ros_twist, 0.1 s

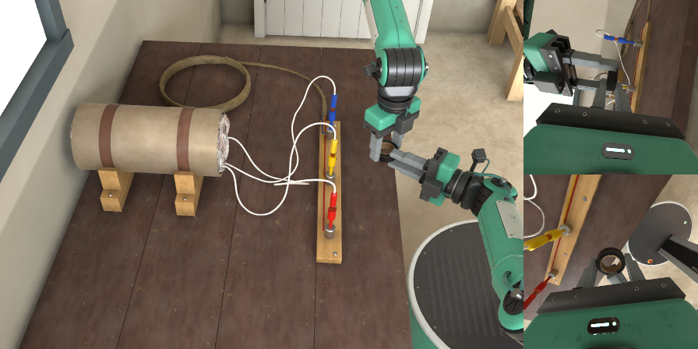R 449 95 111, -1 -1 -100, -77 -64 1, 51. L 429 117 104, 87 -49 1, 1 0 -100, 17. Base. Camera 627 1022 968, 6 -70 -72, -100 -8 -1

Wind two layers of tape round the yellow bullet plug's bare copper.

right_twist: {linear: {x: 0.000, y: 0.000, z: 0.000}, angular: {x: 0.00, y: 0.00, z: 0.00}}
right_gripper: {position: 0.041}
left_twist: {linear: {x: 0.000, y: 0.000, z: 0.000}, angular: {x: 0.00, y: 0.00, z: 0.00}}
left_gripper: {position: 0.000}
cmd_vel: {linear: {x: 0.000, y: 0.000}, angular: {z: 0.00}}
